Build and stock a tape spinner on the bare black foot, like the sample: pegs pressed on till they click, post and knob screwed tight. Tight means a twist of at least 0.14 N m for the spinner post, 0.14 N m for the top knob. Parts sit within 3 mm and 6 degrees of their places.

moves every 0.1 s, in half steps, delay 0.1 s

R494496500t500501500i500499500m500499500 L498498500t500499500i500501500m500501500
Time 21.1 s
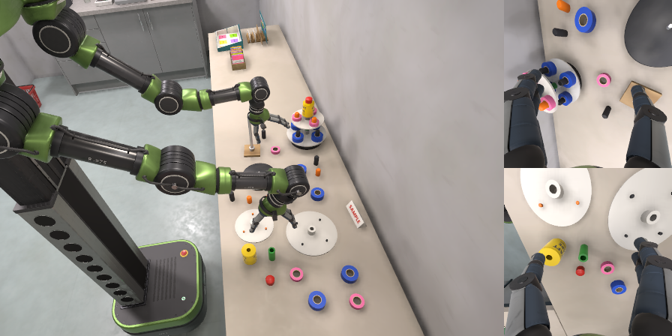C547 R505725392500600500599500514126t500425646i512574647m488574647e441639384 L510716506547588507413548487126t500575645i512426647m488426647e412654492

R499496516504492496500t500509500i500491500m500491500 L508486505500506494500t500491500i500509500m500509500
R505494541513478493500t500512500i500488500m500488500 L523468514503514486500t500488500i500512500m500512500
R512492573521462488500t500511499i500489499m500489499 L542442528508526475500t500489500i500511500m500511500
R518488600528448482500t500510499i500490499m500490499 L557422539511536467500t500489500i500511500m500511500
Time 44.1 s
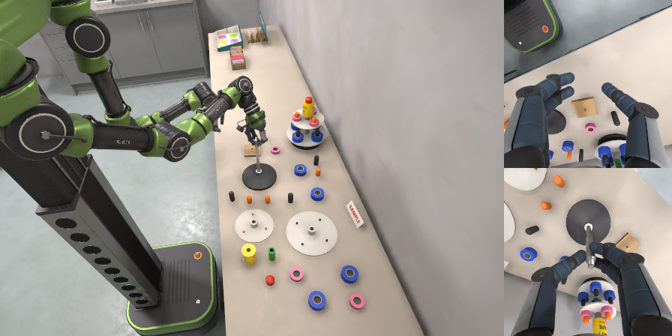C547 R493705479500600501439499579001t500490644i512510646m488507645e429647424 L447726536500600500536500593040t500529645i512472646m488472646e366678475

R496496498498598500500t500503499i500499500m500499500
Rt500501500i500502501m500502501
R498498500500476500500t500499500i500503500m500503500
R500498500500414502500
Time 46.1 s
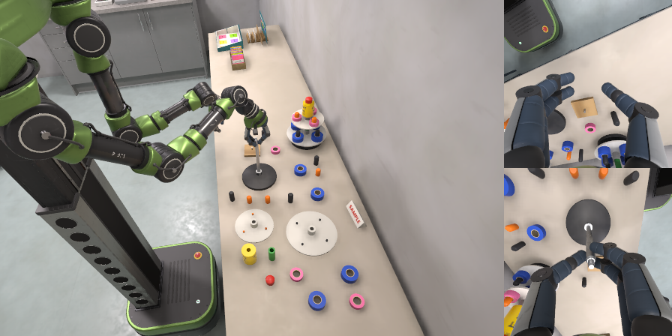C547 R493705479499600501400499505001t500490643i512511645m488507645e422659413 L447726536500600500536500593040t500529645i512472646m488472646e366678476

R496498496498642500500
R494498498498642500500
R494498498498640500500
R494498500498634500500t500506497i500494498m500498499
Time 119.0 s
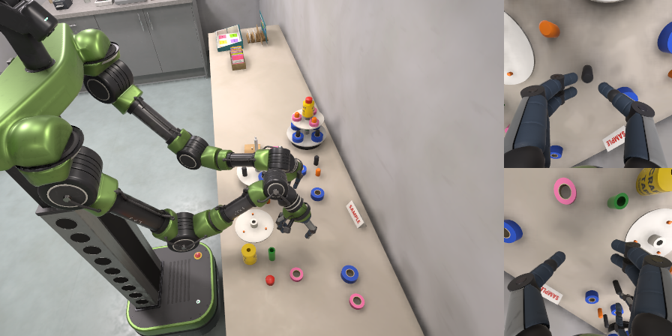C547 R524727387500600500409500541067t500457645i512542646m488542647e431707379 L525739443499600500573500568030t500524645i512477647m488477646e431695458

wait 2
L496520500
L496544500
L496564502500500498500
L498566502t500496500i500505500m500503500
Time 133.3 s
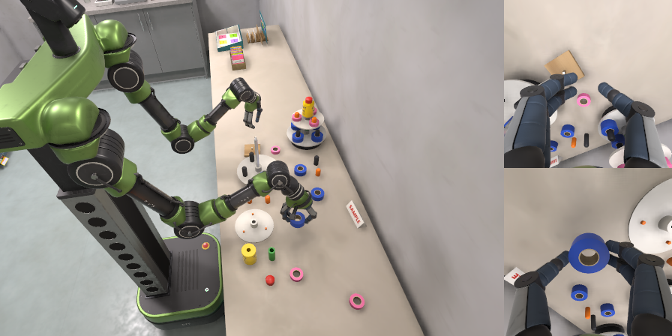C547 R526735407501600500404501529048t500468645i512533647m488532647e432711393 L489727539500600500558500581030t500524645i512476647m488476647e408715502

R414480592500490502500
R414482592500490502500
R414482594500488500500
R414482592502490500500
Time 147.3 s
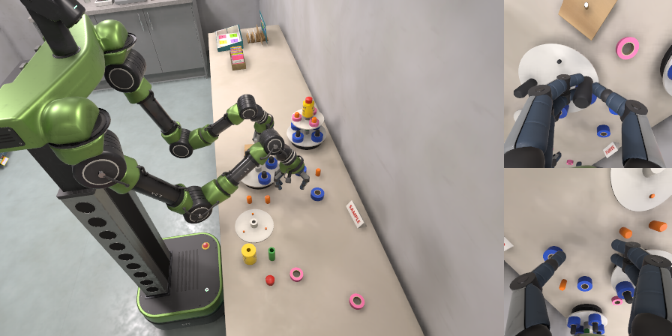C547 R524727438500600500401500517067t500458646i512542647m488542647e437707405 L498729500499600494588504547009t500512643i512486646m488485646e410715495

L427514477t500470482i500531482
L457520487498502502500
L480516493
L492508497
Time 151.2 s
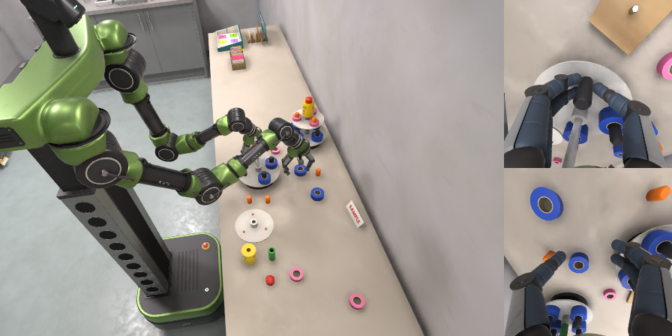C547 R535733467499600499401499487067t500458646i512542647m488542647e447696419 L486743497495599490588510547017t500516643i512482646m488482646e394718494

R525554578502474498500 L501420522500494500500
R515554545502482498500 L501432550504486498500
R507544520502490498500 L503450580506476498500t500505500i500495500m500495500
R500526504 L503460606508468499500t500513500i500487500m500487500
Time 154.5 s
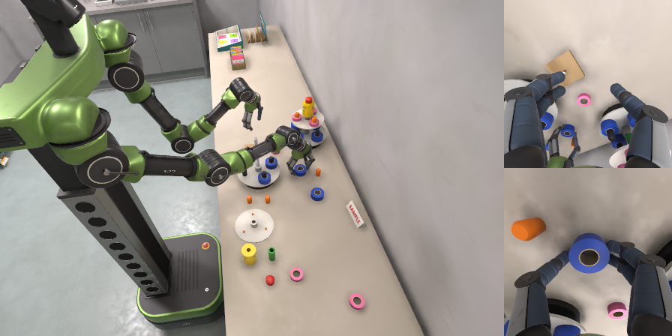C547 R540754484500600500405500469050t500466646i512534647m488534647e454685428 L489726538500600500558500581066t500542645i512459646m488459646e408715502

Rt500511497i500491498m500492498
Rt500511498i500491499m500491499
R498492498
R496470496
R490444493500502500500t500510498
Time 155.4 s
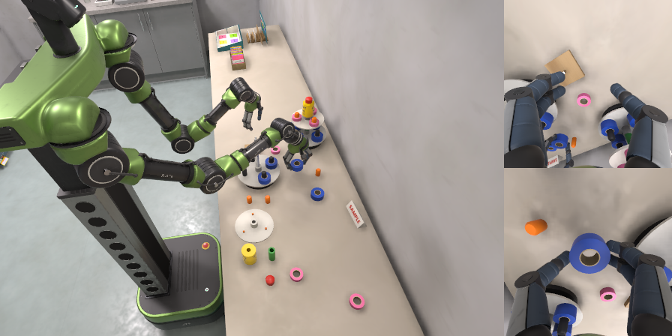C547 R534741481500600500404500473048t500468645i512534647m488533647e449692424 L489727538500600500558500581066t500542645i512459646m488459646e408715502

R400432439500518502500
R398434439500518502500
R396438443498518502500
R391442449498516502500
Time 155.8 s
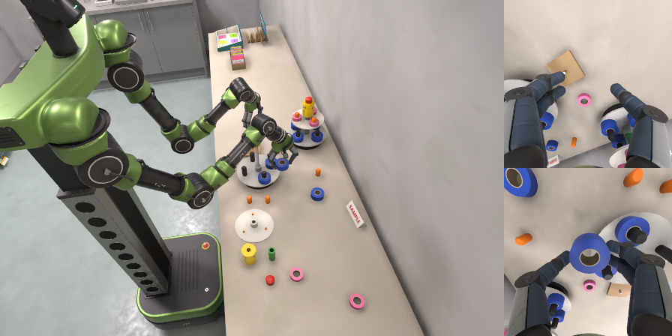C547 R516728470501600501401501483048t500468645i512534647m488533647e437703417 L489726538500600500558500581066t500542645i512459646m488459646e408715502

R384452462498518502500
R375464478500518502500
R372478497500518502500
R371490515498518502500
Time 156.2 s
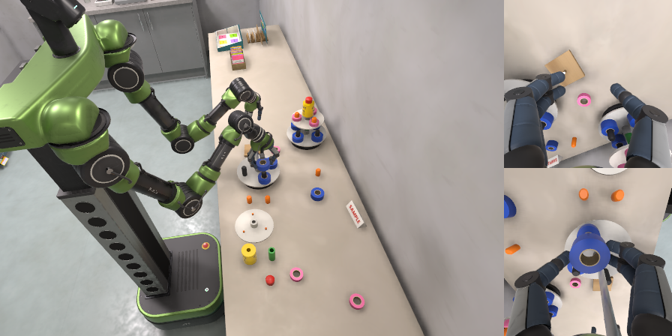C547 R496720464501600501400501494048t500468645i512534647m488533647e426710413 L489726538500600500558500581066t500542645i512459646m488459646e408715502

R375500538498520502500
R382508552498520502500
R398514561500518502500
R418520559500514500500
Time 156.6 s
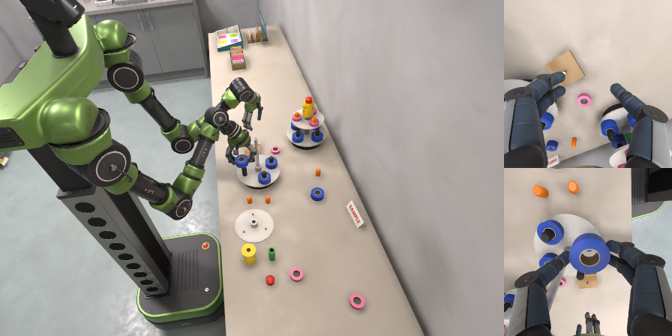C547 R474720471501600500400501506048t500468645i512534647m488533647e416713413 L489726538500600500558500581066t500542645i512459646m488459646e408715502

R447524545500510500500
R470526526500506500500
R487518509
hold
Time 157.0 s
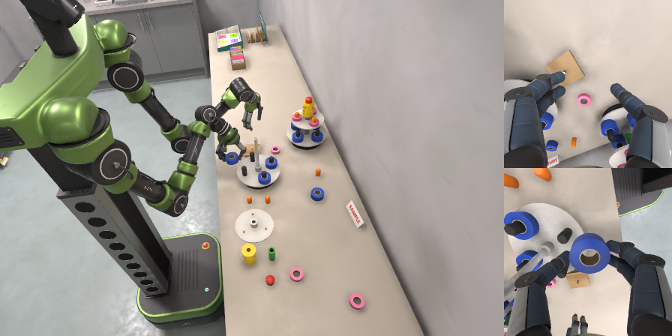C547 R465725479501600500401501512048t500468645i512534647m488533647e412713415 L489726538500600500558500581066t500542645i512459646m488459646e408715502

hold
hold
R521502489502500502500
R541504481502500504500
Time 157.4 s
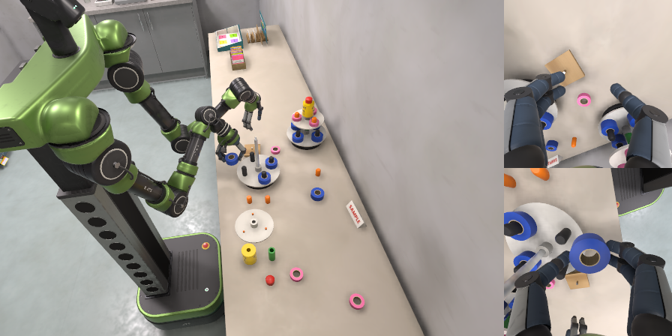C547 R465726479500600500401500512048t500468645i512534647m488533647e412713415 L489726538500600500558500581066t500542645i512459646m488459646e408715502

R558506474502500504500
R558508472502500504500
R544516479
R523524487
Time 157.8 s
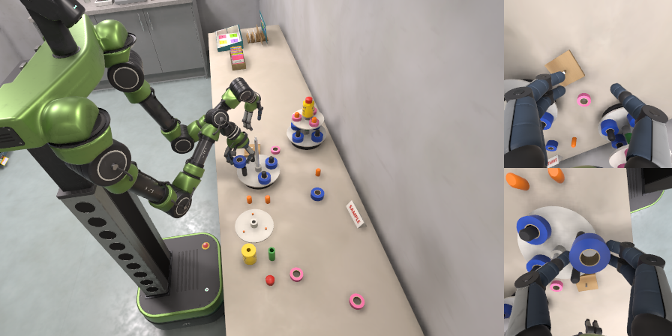C547 R475727475497600501401497512048t500468645i512534647m488533647e415712414 L489727538500600500558500581066t500542645i512459646m488459646e408715502

R506532494
R500540496
R498552498
R498560498
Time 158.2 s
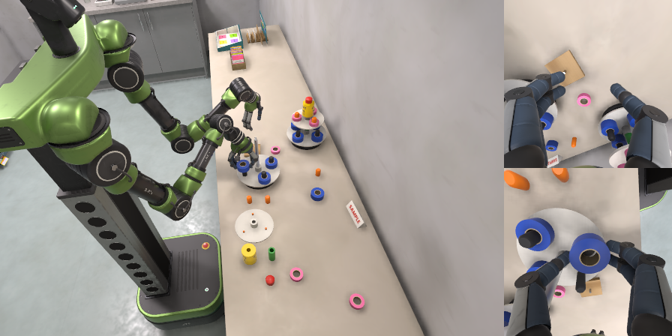C547 R477734474497600501401497512048t500468645i512534647m488533647e415713412 L489726538500600500558500581066t500542645i512459646m488459646e408715502

R498556498
R498542498
R498524498
hold
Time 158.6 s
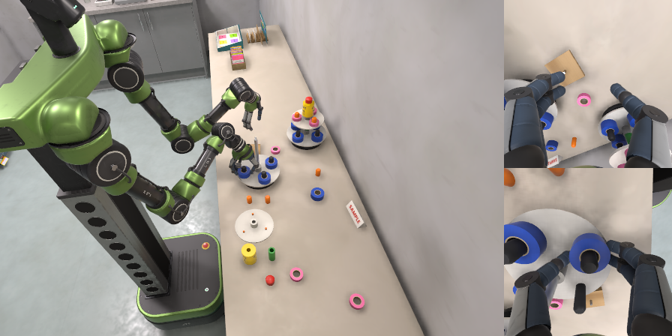C547 R477743474497600501401497512048t500468645i512534647m488533647e413714409 L489726538500600500558500581066t500542645i512459646m488459646e408715502

hold
hold
Rt500507499i500492499m500493499 L513494479500506500500
R498492498t500502500i500497500m500498500 L531488456500512500500
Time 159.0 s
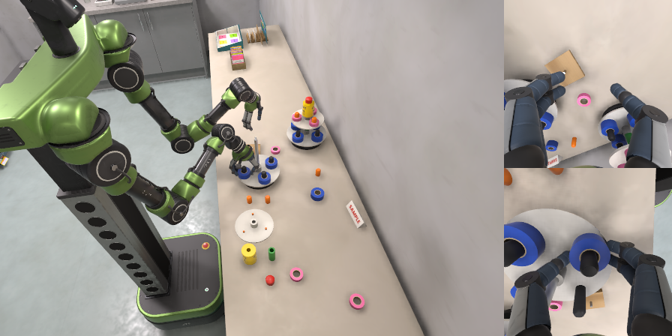C547 R477744474497600501401497512048t500468645i512534647m488533647e413714409 L489726538500600500558500581066t500542645i512459646m488459646e408715502

R498474498t500499500i500501500m500501500 L551482427500518500500
R500454494t500498500i500502500m500502500 L562478410500522500500
R503446482502504498500t500497500i500504500m500504500 L569476398500526500500
R506452464504510498500t500496500i500504500m500504500 L571474396500528500500
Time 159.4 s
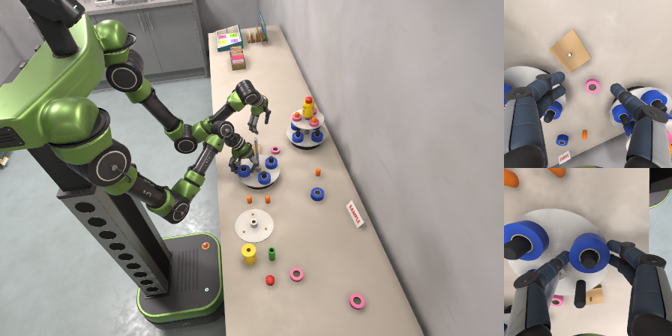C547 R477739474497600501401497512052t500466645i512536647m488535647e413714410 L498724526499600500567500574066t500542645i512459646m488459646e413714500

R514466435506520494500t500488500i500511500m500510500 L571474396500528498500
R520480409509526493500t500504500i500495500m500495500 L571476396500528498500
R525488389511532491500t500512500i500488500m500488500 L571480395498528498500
R528490380511534491500t500512500i500488500m500488500 L573484395498528500500
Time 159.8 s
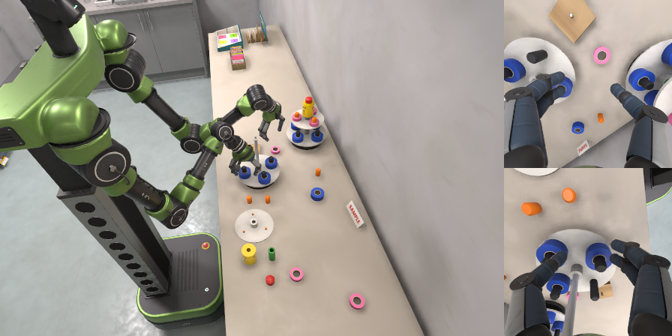C547 R480733462501600506403500524058t500463645i512539647m488537647e413715405 L511720507500600501579500561066t500542645i512459646m488459646e423710495

R528488378511536491500t500501500i500499500m500499500 L573494395500528500500
R528490378511538491500t500504499i500496499m500496499 L573506397500528500500
R528490378511538489500t500503500i500496500m500496500 L571520398500528498500
R528490378511536489500i500497499m500497499 L569530400498528498500
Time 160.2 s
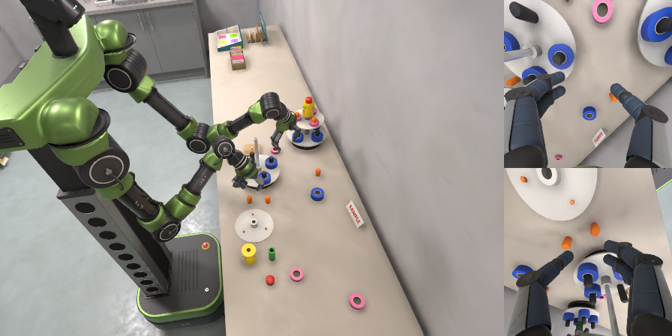C547 R486731440509599512411502546042t500471645i512530647m488529647e407718395 L525719488499600501589501546066t500542645i512459646m488459646e433704489

R528488378511536489500t500506499i500494499m500494499 L567538400498528498500
R528490378511536489500t500501500i500499500m500499500 L567540402498528498500
R528490380511538489500t500504499i500496500m500496500 L569542404498528498500
R528490380511538489500t500498501i500500501m500501501 L569542404498526498500
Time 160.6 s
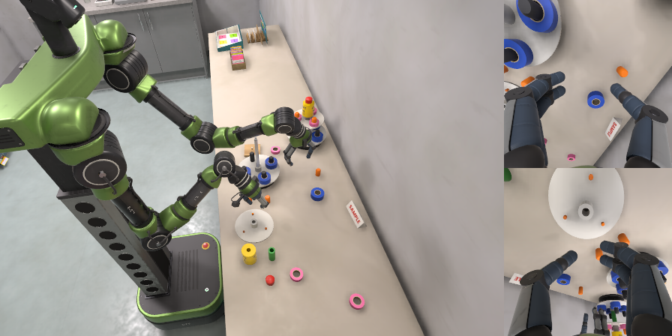C547 R491730418519597517424504565033t500475645i512526646m488525646e401719387 L538726470499600500595501530066t500542645i512459646m488459646e440698482

R528488380511536489500 L569546404500526498500
R528490380511536491500 L564550410500526498500
R528492382511536491500 L553558425498524498500
R528498388511536491500 L540562445498520498500
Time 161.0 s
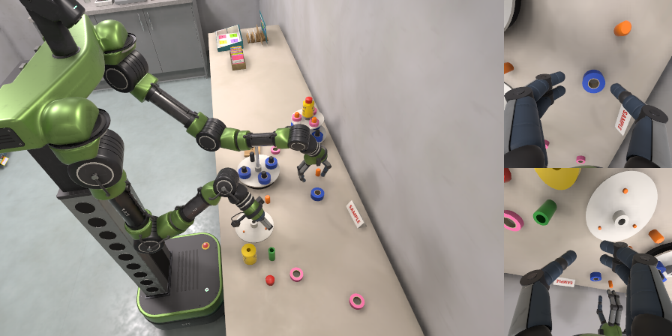C547 R497728396529594519441502580034t500474646i512526647m488525647e397719385 L550735453499600501599501514066t500543645i512459646m488459646e449688475

R522514405509532491500 L522556471498512498500
R515532429507528490500 L509542489498508498500
R507540460504520494500 L500524500
R501536482
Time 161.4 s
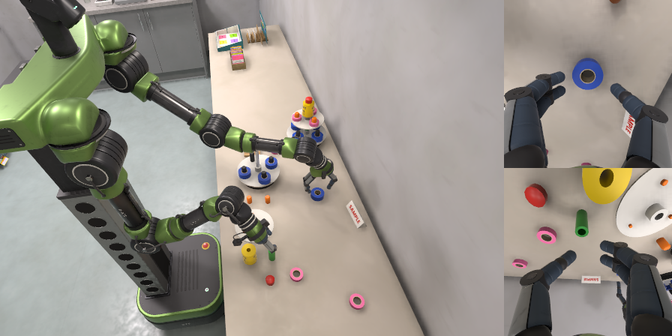C547 R501731380537591518457499590035t500474646i512526647m488525647e396719385 L554745447499600500600501506066t500543645i512459646m488459646e454681472

R498522496500504498500
hold
hold
hold
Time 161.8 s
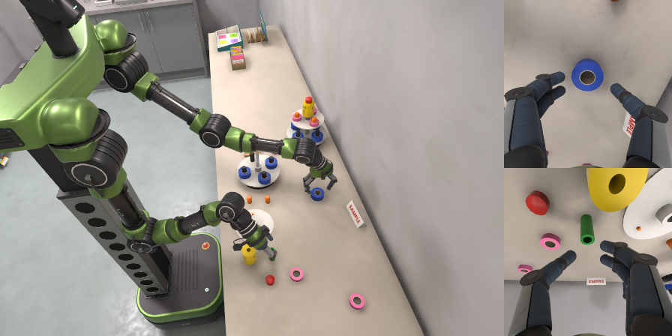C547 R502735379539591518460499592035t500474646i512526647m488525647e394719385 L554745448500600500600500506066t500543645i512459646m488459646e454681472

hold
hold
R498498504 L496498504
L496498506
R498498504
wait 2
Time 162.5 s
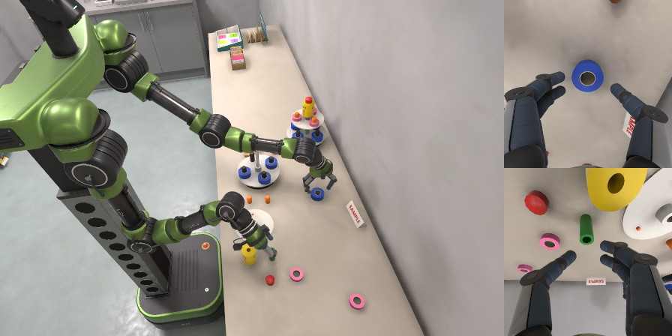C547 R502735379539591517460499592035t500474646i512526647m488525647e394719385 L554745448500600500600500506066t500543645i512459646m488459646e454681472

hold
R498498502 L498522502
L498542502t500496500i500504500m500504500
L498550502t500493500i500506500m500507500
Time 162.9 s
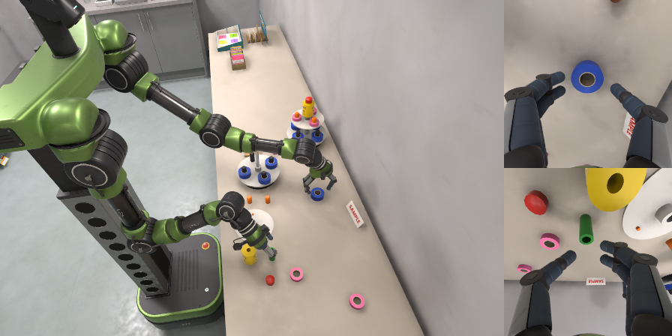C547 R502735379539591517460499592035t500474646i512526647m488525647e394719384 L554747448500600500600500506066t500542645i512459646m488459646e454681472

L498540502t500496500i500503500m500503500
L496524502t500497500i500503500m500502500
L496510502t500495500i500505500m500505500
hold
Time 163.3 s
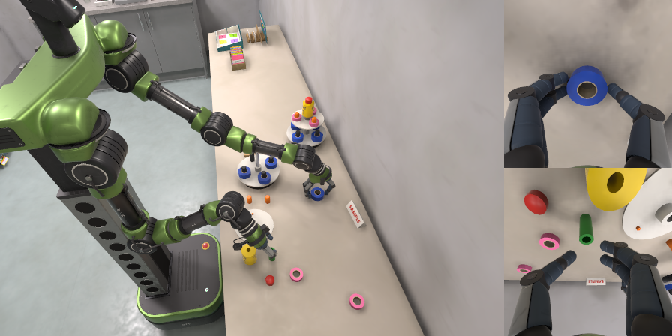C547 R502735379539591517460499592035t500474646i512526647m488525647e394719384 L554754448500600500600500506056t500537645i512463646m488463646e456679472

Lt500495500i500505500m500505500
Lt500498500i500501500m500502500
Lt500494499i500504499m500505499
Lt500490498i500507499m500508499
Lt500490498
Lt500489498i500509499m500510499
L496494502
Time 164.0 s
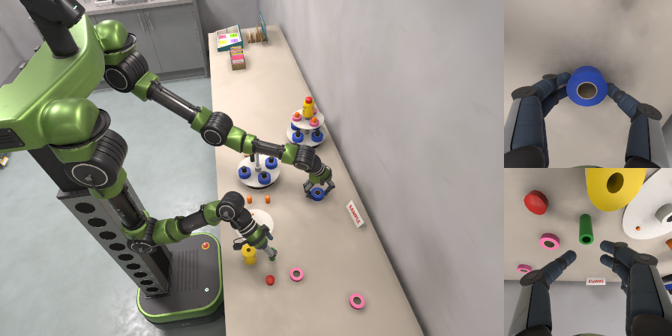C547 R502735379539591517460499592035t500474646i512526647m488525647e394719384 L554755448500600500600500506048t500533645i512468646m488467647e456678472

L496472504m500510498
L489448507500498500500
L473424520500496500500
L449416537502492500500
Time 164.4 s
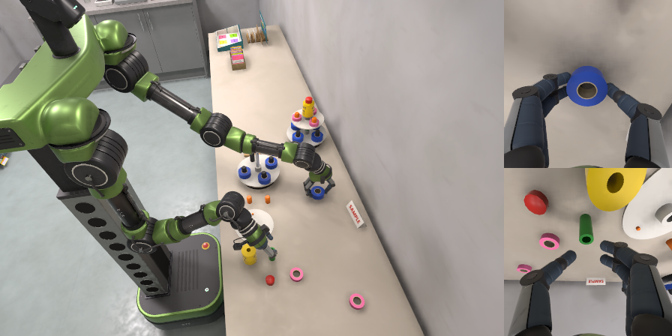C547 R502735379539591517460499592035t500474646i512526647m488525647e394719384 L554751448500600500600500506048t500533645i512468647m488467647e454681472

L428420553500488500500
L416430563500486500500
L407438568500486500500
L407440568502486502500
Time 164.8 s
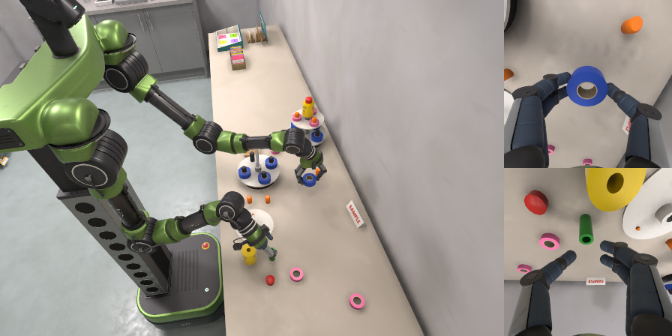C547 R502735379539591518460499592035t500474646i512526647m488525647e394719384 L544737456501600500599499512048t500533645i512468647m488467647e443694477

L407440570502484502500
L409442572500484502500
L416448583500484502500
L427456595500486502500
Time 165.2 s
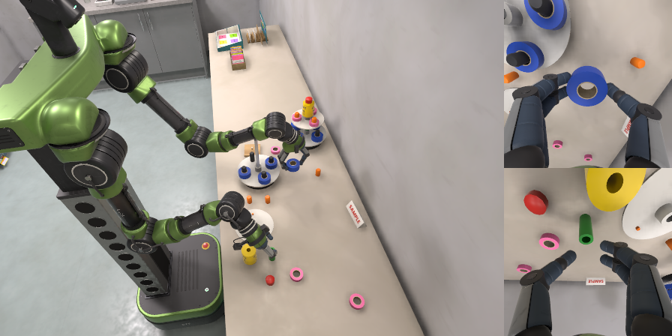C547 R502735379539591517460499592035t500474646i512526647m488525647e394719385 L527726469501600500598499521048t500533645i512468647m488467647e432704483

L443470608502488502500
L454484615502488502500
L453494605500488502500
L444498584500488502500
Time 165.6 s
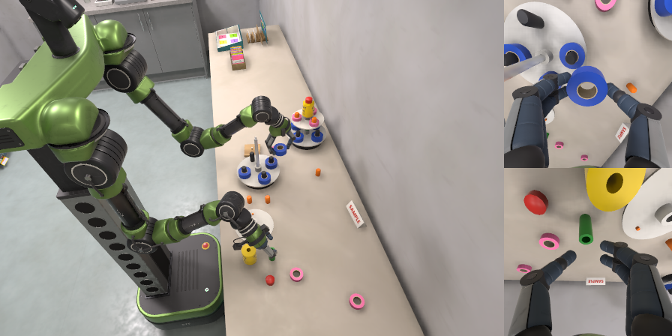C547 R502735379539591517460499592035t500474646i512526647m488525647e394719385 L516720487501600500596499529048t500533645i512468647m488467647e425708489

L425500547500490500500
L411502514502490500500
L416508490502490500500
L433518482500492500500
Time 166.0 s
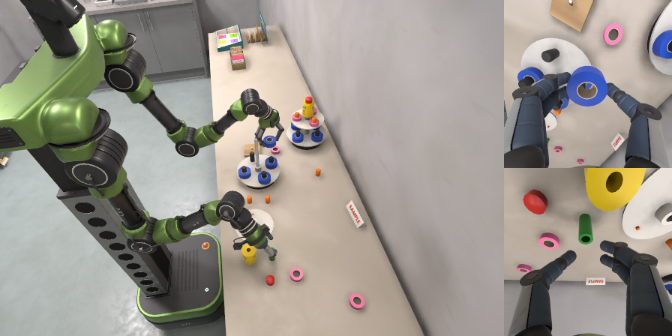C547 R502735379539591517460499592035t500474646i512526647m488525647e394719385 L504720498500600500593500536048t500533645i512468647m488467647e416713493

L461526487500494502500
L480530493
L494522498
hold
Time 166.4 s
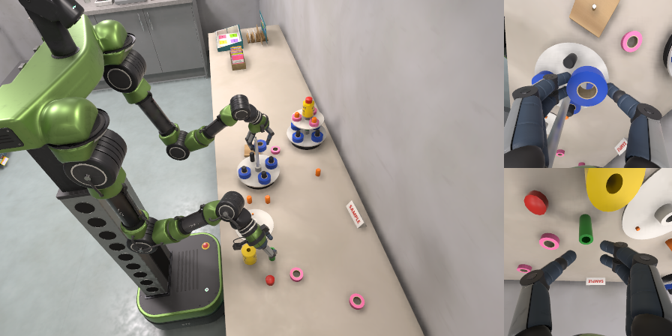C547 R501735379539591517460499592035t500474646i512526647m488525647e394719384 L496724495500600500592500540048t500533645i512468647m488467647e407716492

hold
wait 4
L498500500
hold
hold
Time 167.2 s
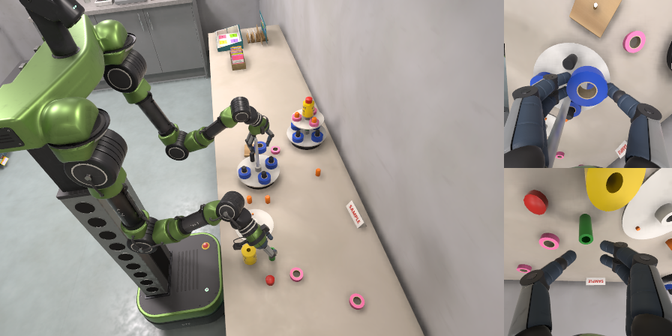C547 R502735379539591517460499592035t500474646i512526647m488525647e394719384 L496726495500600500592500540048t500533645i512468647m488467647e407716492

L478500501
L458504503
L444508504498500500500
L448512505
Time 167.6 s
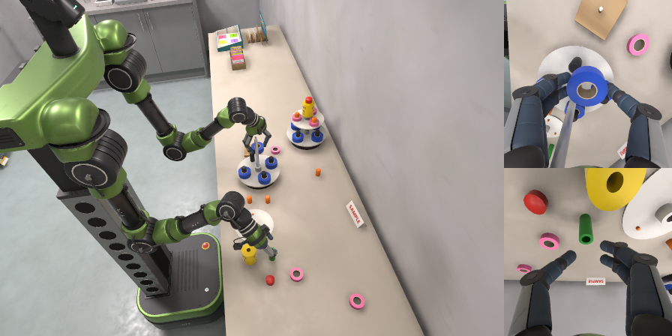C547 R502735379539591517460499592035t500474646i512526647m488525647e394719385 L491726495500600500592500540048t500533645i512468647m488467647e404717493

L464520504
L482528501
L494534500
L498540500
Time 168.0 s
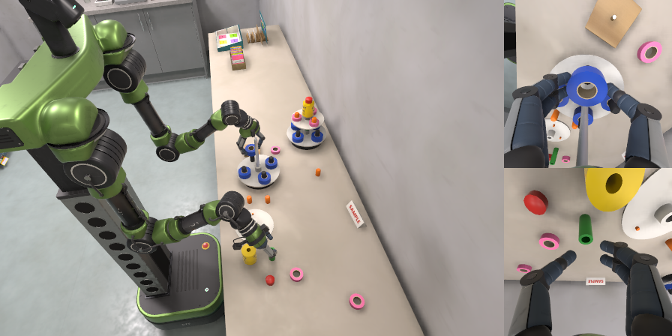C547 R501735379539591517460499592035t500474646i512526647m488525647e394719384 L486730496500600499592501540048t500533645i512468647m488467647e396718493

L498550500
L498558502
L498552502
L498540502
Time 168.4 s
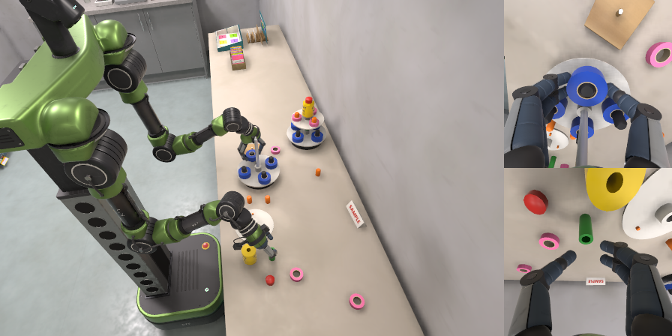C547 R502735379539591517460499592035t500474646i512526647m488525647e394719384 L486740496499600499592501540048t500533645i512468647m488467647e391719493

L498522500
L498508500
hold
hold
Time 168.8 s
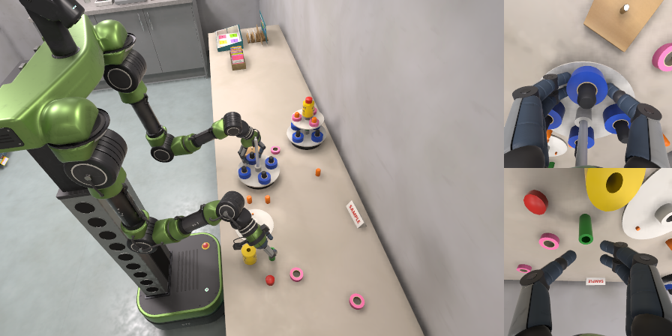C547 R502735379539591517460499592035t500474646i512526647m488525647e394719384 L486744496500600499592501540048t500533645i512468647m488467647e389719494

R498516498 L498498500t500492499i500506499m500507499
R500534496498502500500 L498494500t500497500i500502500m500502500
R500548496 L498474500t500501500i500499500m500499500
R498550496t500505500i500495500m500495500 L496450502t500502500i500498500m500498500
R498542498t500508500i500492500m500492500 L487428511500492500500t500503500i500497500m500497500
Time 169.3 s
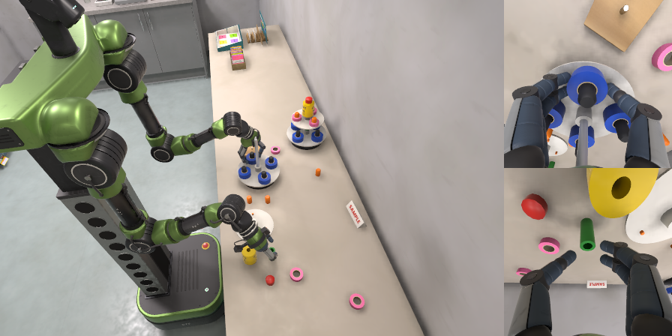C547 R502740379539591516461500592035t500474646i512526647m488525647e392719384 L486743496500600499592501540050t500534645i512467647m488466647e389719494

R498530500t500504499i500496499m500496499 L474418522500484500500t500504500i500496500m500496500
R498516500t500503500i500497500m500497500 L457416537500474500500t500511500i500489500m500489500
Rt500501500i500499500m500499500 L449422545502468500500t500495500i500505500m500505500
Rt500505499i500496499m500496499 L453452541502468500500t500494500i500505500
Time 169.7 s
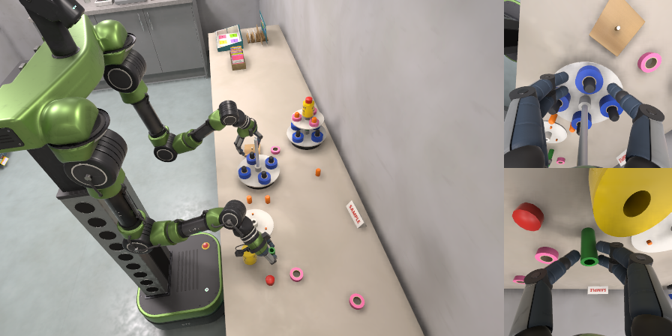C547 R502747378539591516461500592023t500480645i512520647m488520647e390719384 L482729499500600499588500547060t500539645i512462647m488461647e393719494

Rt500503500i500496500m500496500 L464484532502474500500t500489500i500511500m500512500
Rt500502499i500498499m500498499 L479512519500482500500t500497499i500503499m500503499
Rt500505498i500496499m500495499 L489524509500488500500t500497500i500503500m500503500
Rt500510496i500493497m500492497 L496520502t500497499i500503499m500503499
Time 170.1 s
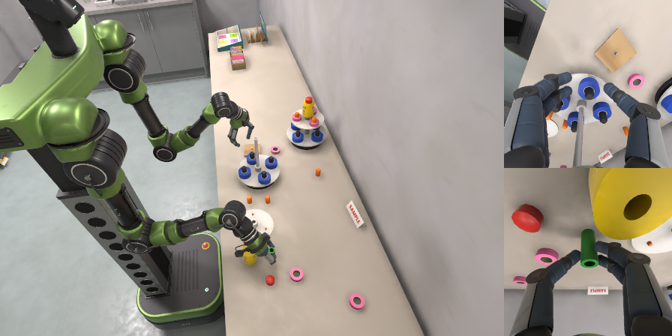C547 R502747378539591516461500592019t500482645i512517647m488518647e390719384 L475724506501600500579499561045t500532645i512469647m488469647e391719494

L498510500t500493499i500506499m500506499
Rm500492497 Lt500499500i500501500m500501500
Lt500496500i500504500m500504500
Lt500502501i500499501m500499501
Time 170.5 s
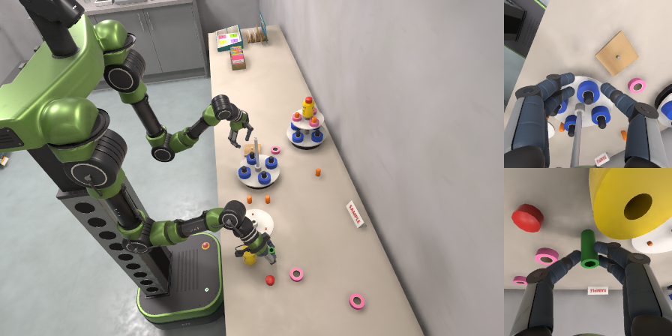C547 R502747378539591516461500592016t500483644i512516646m488517646e390719384 L475727506500600500577500563037t500527644i512473646m488473646e389719494

R498494502
R498470504 Lm500498500
R499444510500496500500 Li500499500
R500424532500488500500
